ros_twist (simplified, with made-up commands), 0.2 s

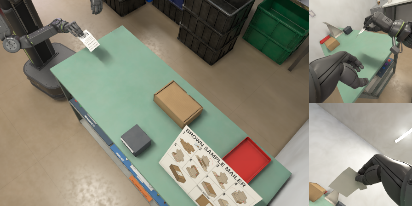R 591 -48 1017, 96 -8 -26, 26 -2 97, 0, tips 12 35 104, 15 43 105, 3 44 105, -10 38 101, -23 40 92. L 501 151 998, -20 -16 -97, -82 57 7, 26, tips 13 -20 104, 18 -59 105, 3 -59 105, -11 -59 102, -23 -61 92. Base. Camera 1459 -708 2084, -23 42 -88, 84 54 4

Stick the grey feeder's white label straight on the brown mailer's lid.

right_twist: {linear: {x: 0.001, y: -0.002, z: -0.001}, angular: {x: 0.00, y: 0.00, z: 0.00}}
right_gripper: {position: 0.000}
right_thumb: {thumb_x: 0.000, thumb_y: 0.000, thumb_z: 0.000}
right_index: {index_x: 0.000, index_y: 0.000, index_z: 0.000}
right_middle: {middle_x: 0.000, middle_y: 0.000, middle_z: 0.000}
right_ring: {ring_x: 0.000, ring_y: 0.000, ring_z: 0.000}
right_little: {little_x: 0.000, little_y: 0.000, little_z: 0.000}
left_twist: {linear: {x: 0.000, y: 0.000, z: 0.000}, angular: {x: 0.00, y: 0.00, z: 0.00}}
left_gripper: {position: 0.026}
left_thumb: {thumb_x: 0.000, thumb_y: 0.000, thumb_z: 0.000}
left_index: {index_x: 0.000, index_y: 0.000, index_z: 0.000}
left_middle: {middle_x: 0.000, middle_y: 0.000, middle_z: 0.000}
left_ring: {ring_x: 0.000, ring_y: 0.000, ring_z: 0.000}
left_little: {little_x: 0.000, little_y: 0.000, little_z: 0.000}
cmd_vel: {linear: {x: 0.019, y: 0.205}, angular: {z: -0.31}}
